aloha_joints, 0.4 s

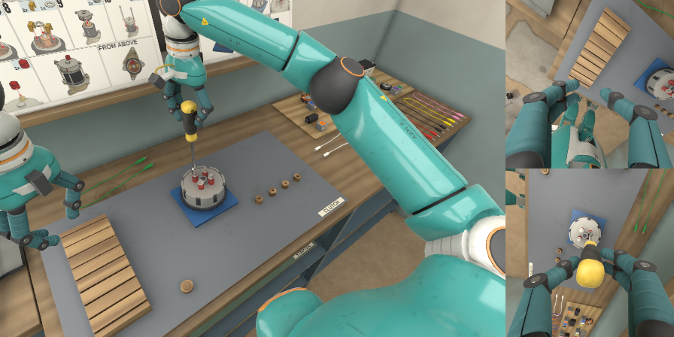R joints 117 34 -69 49 -83 106 -159, 595 -89 314, 0 -1 -100, 94 35 -1, 28, tips 0 -23 146, 12 23 146, -12 23 146. L joints 100 64 -53 97 -79 110 -2, 478 209 292, 0 0 -100, 50 -87 0, 30, tips 0 24 145, 12 -23 147, -12 -23 147. Torso joints 455. Base. Camera 130 133 692, 50 -47 -73, -60 -79 9
[1.742, 1.124, -0.932, 1.691, -1.374, 1.913, -0.039, 0.23, 0.000, 0.024, 0.145, 0.012, -0.023, 0.147, -0.012, -0.023, 0.147, 2.050, 0.600, -1.209, 0.849, -1.456, 1.858, -2.775, 0.22, 0.000, -0.023, 0.146, 0.012, 0.023, 0.146, -0.012, 0.023, 0.146, 0.455, 0.000, 0.000, 0.000]

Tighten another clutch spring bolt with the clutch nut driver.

[1.742, 1.124, -0.932, 1.691, -1.374, 1.913, -0.039, 0.23, 0.000, 0.024, 0.145, 0.012, -0.022, 0.147, -0.012, -0.023, 0.147, 2.055, 0.602, -1.221, 0.855, -1.444, 1.852, -2.200, 0.20, 0.000, -0.022, 0.146, 0.012, 0.024, 0.147, -0.012, 0.019, 0.147, 0.455, 0.000, 0.000, 0.000]
